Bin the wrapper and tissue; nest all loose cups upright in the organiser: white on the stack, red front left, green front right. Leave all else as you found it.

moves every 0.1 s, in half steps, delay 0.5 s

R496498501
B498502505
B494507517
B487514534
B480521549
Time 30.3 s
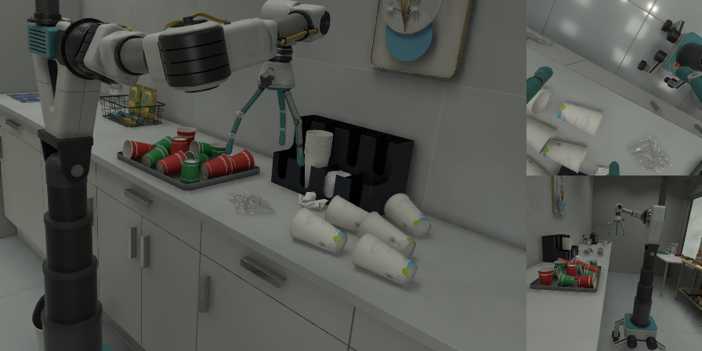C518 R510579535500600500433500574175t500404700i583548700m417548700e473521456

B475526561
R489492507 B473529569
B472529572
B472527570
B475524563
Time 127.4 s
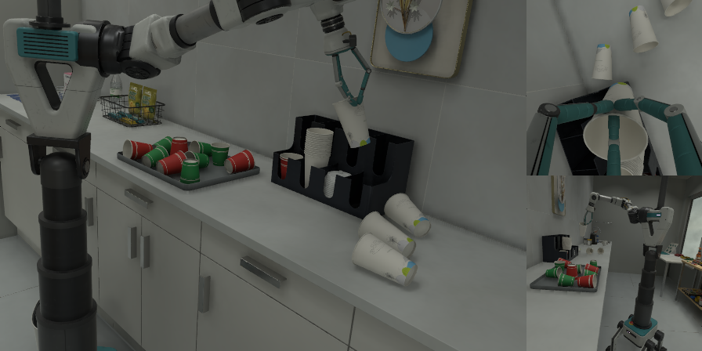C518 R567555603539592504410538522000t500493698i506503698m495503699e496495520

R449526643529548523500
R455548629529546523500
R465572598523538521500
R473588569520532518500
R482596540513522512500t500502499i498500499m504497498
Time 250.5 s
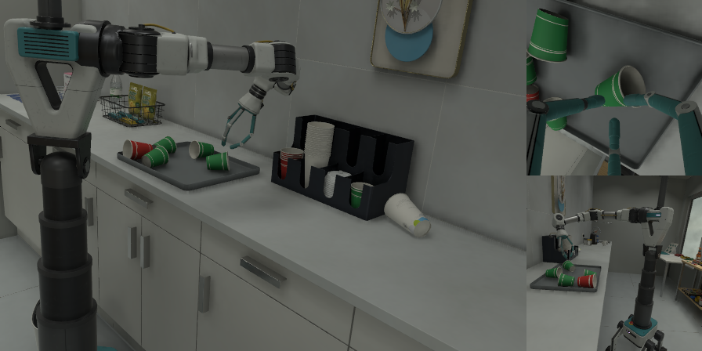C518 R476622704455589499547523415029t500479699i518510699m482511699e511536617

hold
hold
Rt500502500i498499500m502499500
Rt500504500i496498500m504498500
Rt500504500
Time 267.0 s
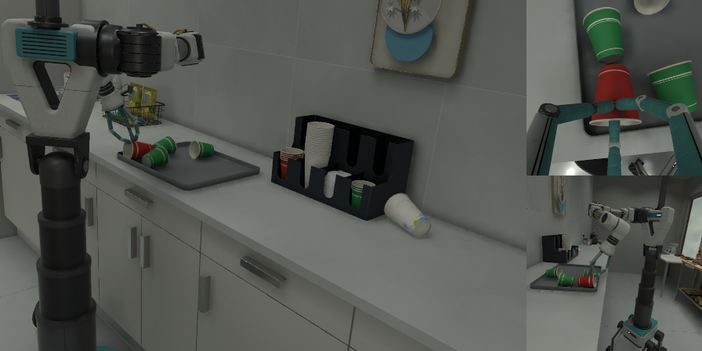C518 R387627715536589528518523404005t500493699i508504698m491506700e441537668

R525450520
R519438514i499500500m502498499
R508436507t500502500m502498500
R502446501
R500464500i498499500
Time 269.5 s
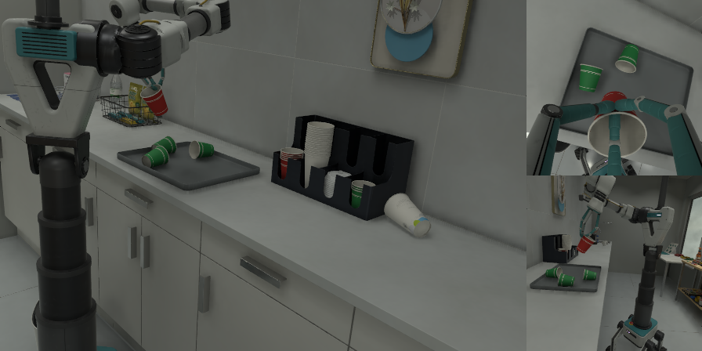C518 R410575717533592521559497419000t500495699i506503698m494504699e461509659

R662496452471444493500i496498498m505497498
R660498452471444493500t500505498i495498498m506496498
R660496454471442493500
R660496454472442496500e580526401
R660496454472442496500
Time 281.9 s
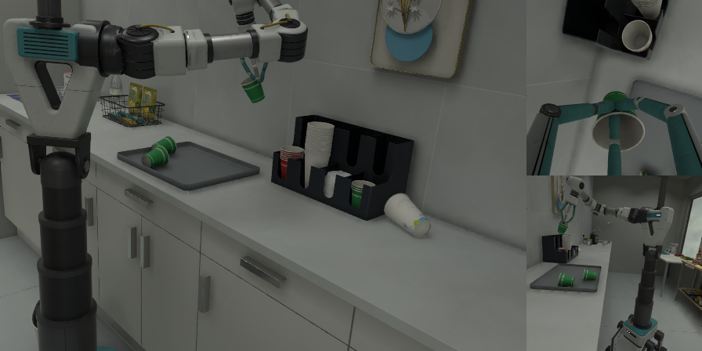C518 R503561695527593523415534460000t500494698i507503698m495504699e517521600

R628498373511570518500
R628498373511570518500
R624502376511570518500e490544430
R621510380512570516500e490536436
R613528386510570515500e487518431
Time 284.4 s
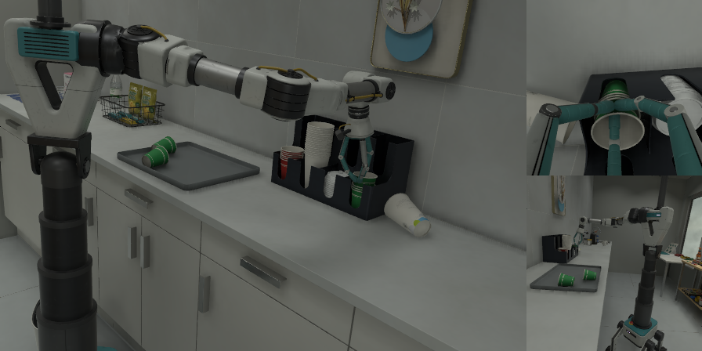C518 R582620618516598514483489598000t500494698i507503698m494503699e513546537

Ri501501500
R496496499t500498500i502501500m498501500
R494496498i502501500m498501500
Rt500497500i503502500m497502500
Rt500497500m496502500
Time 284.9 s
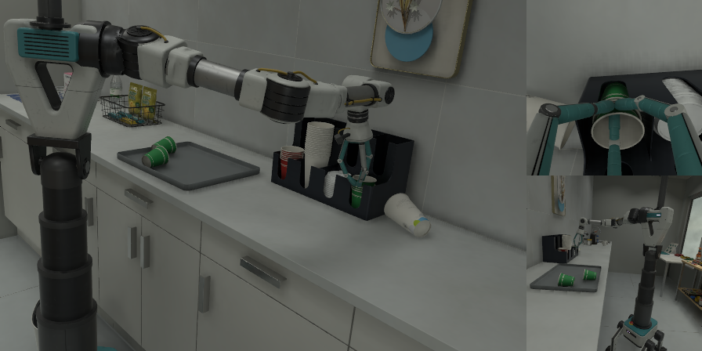C518 R581622618516598514483489598003t500493699i508503698m493504700e513548537

Rt500497501i502502501
Rt500497501
hold
hold
hold
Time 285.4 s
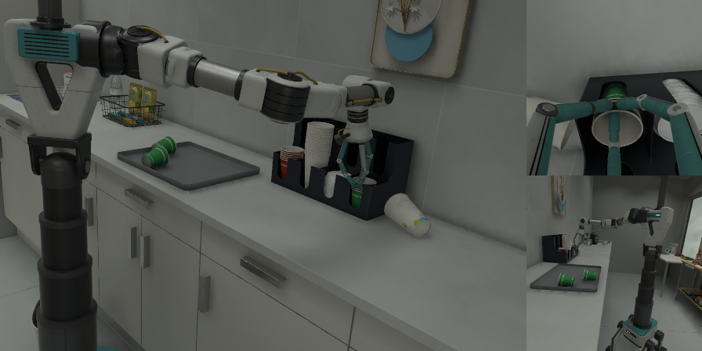C518 R581622618516598514483489598009t500490699i510505698m491505700e513548537

hold
R496498501
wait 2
R496490501
R496478501
R498456501498492499500
R495436503494480500500t500497500i502502500m498501500
R485416508490460499500t500493500i506504500m494504500e512478522
R465410519485442500500e513476527
R435418535482424499500t500496500e514480531
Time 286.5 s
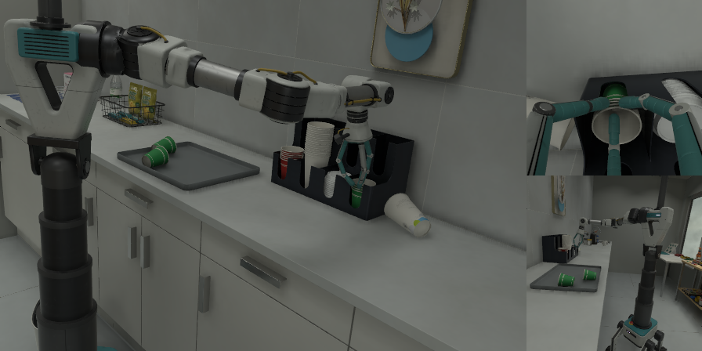C518 R581622618516598514483489598016t500486700i512507699m488507700e513548537

R407436552477410499500e516476538
R379460568477402501500e515480540
R360480577476398503500e517482549
R348492582479396506500
R343496585481396507500
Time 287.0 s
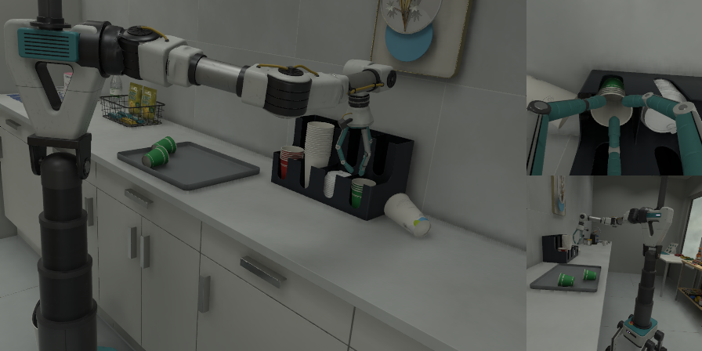C518 R579610619514598512466493594027t500480700i517510699m483510700e514544538

R343496585483396509500
R343498585484396512500
R343498585485396514500
R344498583487396515500
R344498583489396516500
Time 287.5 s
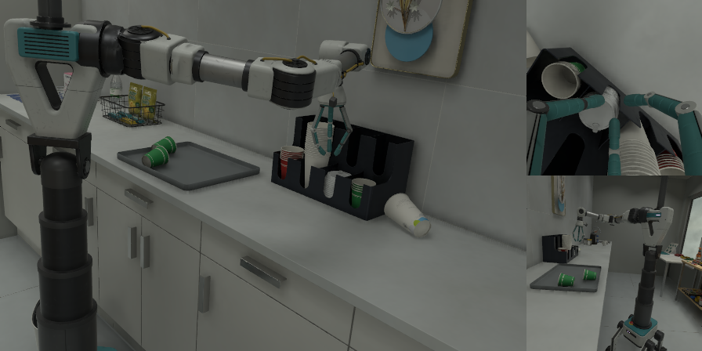C518 R556602632508600504414504552030t500479700i518511699m482511700e517540546

R344498583490398518500
R344498583492398521500
R344498583493398523500
R344498581495398524500
R344498581496398526500
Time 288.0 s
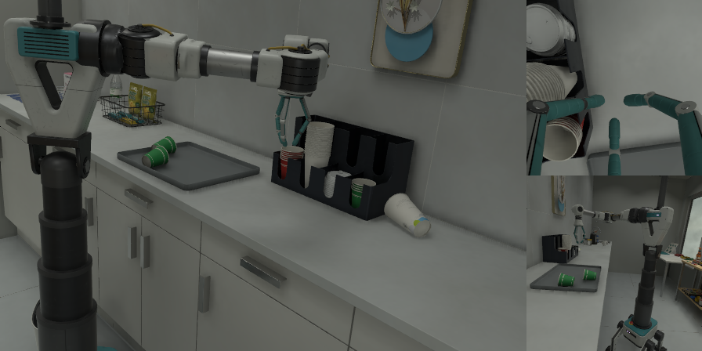C518 R524601649500600495402499480030t500479700i518511699m482511700e521535564

R344496581498398527500
R344498583500400529500
R344498583503400532500
R346498582503400532500
R346498582504400535500
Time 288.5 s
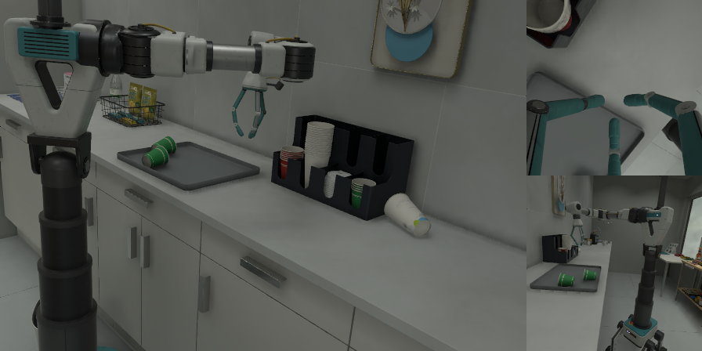C518 R492602666493599486442485420030t500479700i518511699m482511700e520531590

R344498581506402535500
R344500581508402538500e406488620
R347500580509404540500e397490615
R359510575511404541500
R376528567513406541500
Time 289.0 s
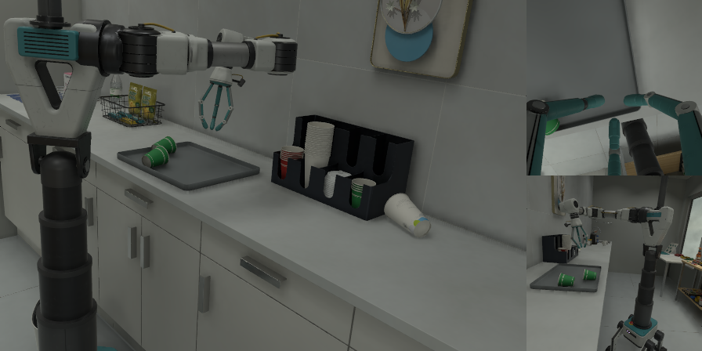C518 R460602683486596478512480403030t500479700i518511699m482511700e509532619

R404552551513412541500
R433564536512424537500
R463566518510440530500
R483556508508458521500
R494536500507476512500
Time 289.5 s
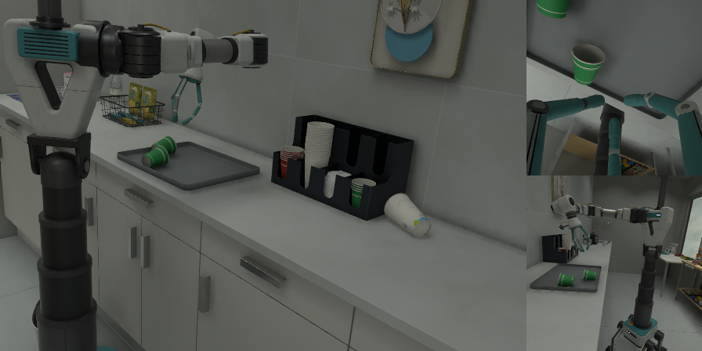C518 R429602700479593469575495434030t500479700i518511699m482511700e489532645

hold
hold
hold
hold
hold
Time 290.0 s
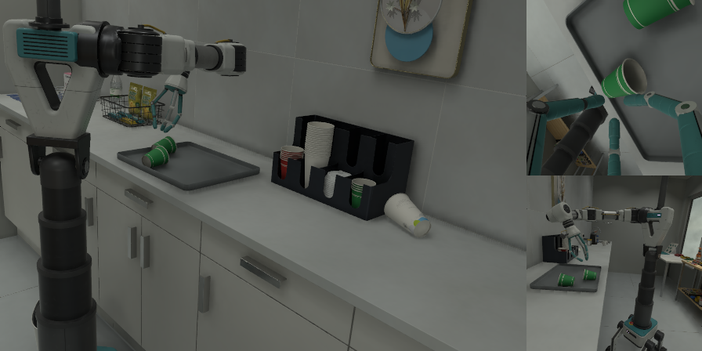C518 R415613708474589463596520480030t500479700i518511699m482511700e475541655

hold
R499498496
hold
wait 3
R497504497
R497514495
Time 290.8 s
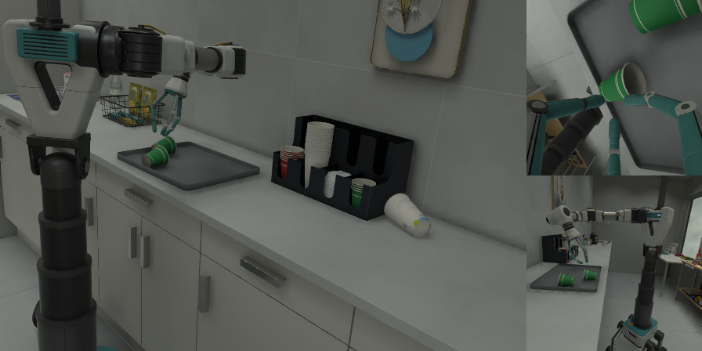C518 R415616708473589464596523485030t500479700i518511699m482511700e475543655

R497528495500498500500
R495540494
R495548494
R494550492
R493544489
R489534486
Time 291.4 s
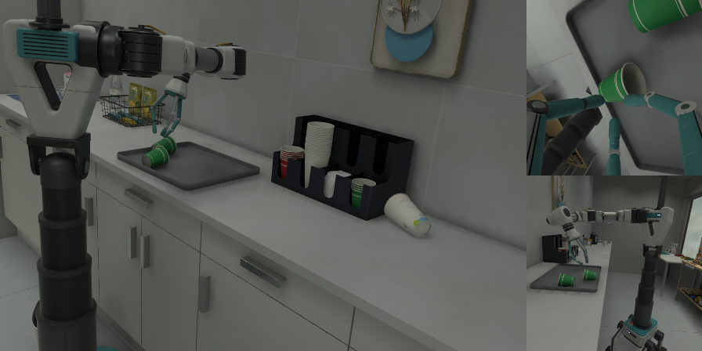C518 R415617707473589464596522485030t500479700i518511699m482511700e476543654

R488522486
R489510486
hold
hold
R497498497
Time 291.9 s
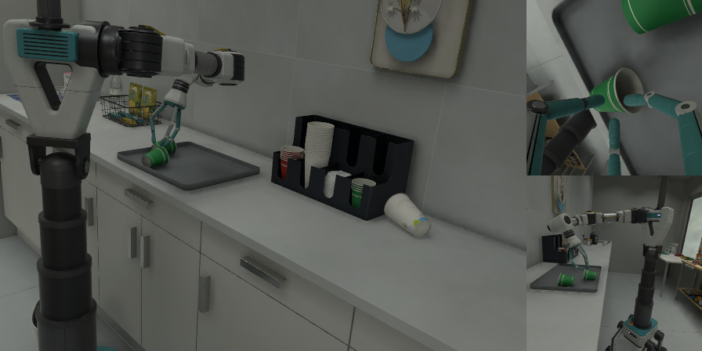C518 R414627706474589463596523485030t500479700i518511699m482511700e475548654

Rt500503500i498499500m503498500
Rt500506500i496498500m505497500
Ri496498500
Rt500506500i496498500m505497500
Rt500506500i496497500m505497500
Rt500506500i496497500m505497500
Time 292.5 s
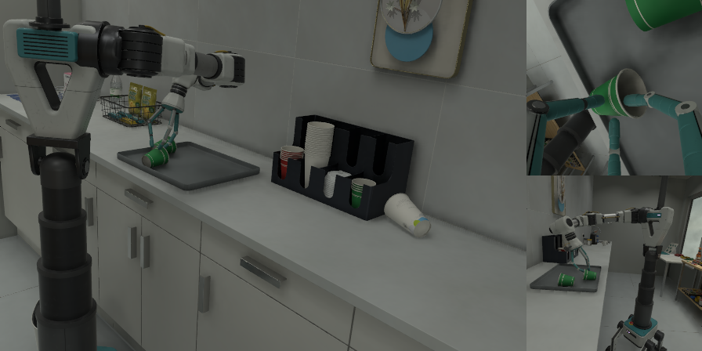C518 R413629705474589463596523486030t500479700i518511699m482511700e475549654

Rt500506500i496497500m505497500
Rt500506500i496498500m505497500
Rt500503499i497499499m503498499
Rt500505497i492496496m507496496
R497498497
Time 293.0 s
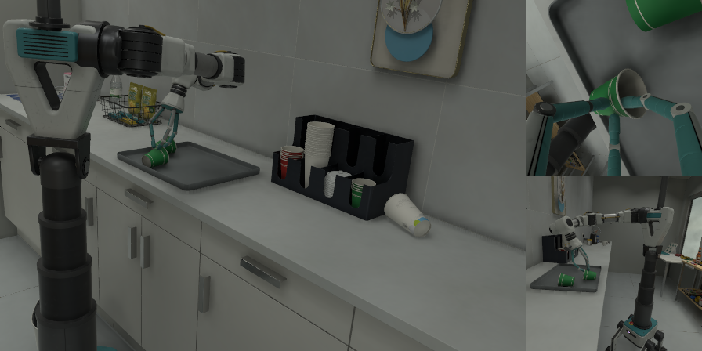C518 R413629705474589463596523486014t500488700i513508699m489507700e475549654

R494492492t500502499i494497498m504499498
R488484484i495497498
R481474471
R473464463
R473450463m504498499e520476489
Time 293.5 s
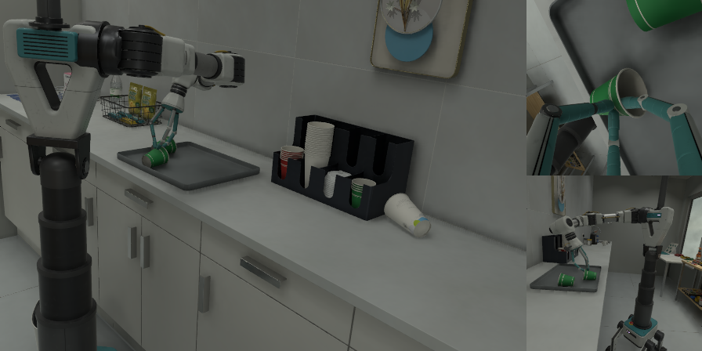C518 R413629705473589463596523486006t500493699i511506700m493503699e475549654

R478436468m503499499e517470492
R485434481e512468495
R493442489m503499499
R495460494
R497478497
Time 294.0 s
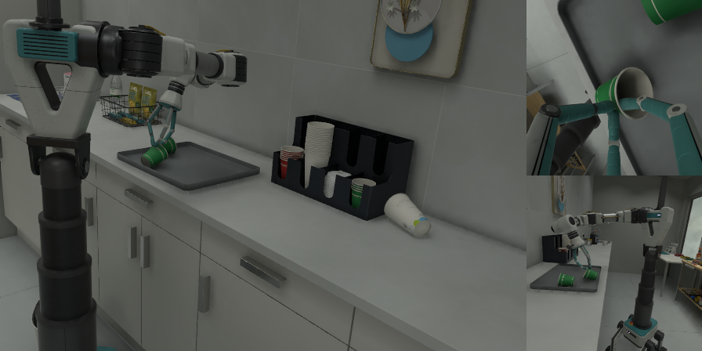C518 R411626701474589464596523486003t500494698i508505698m494503698e477548653

hold
hold
hold
R510496488
R524494476502500499500
